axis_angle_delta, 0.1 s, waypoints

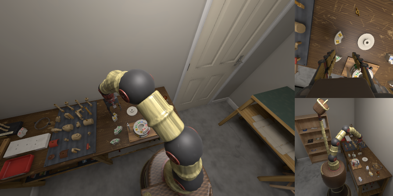R 553 326 997, -1 -1 -100, 38 -92 1, 62. Base. Head -13 52. Camera 51 179 1766, 59 -15 -79, -23 -97 0

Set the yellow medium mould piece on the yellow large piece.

position: 2.6 3.4 -5.2; rotation: 0.04 -0.04 -1.00 17.9
base: 0.0 0.0 0.0
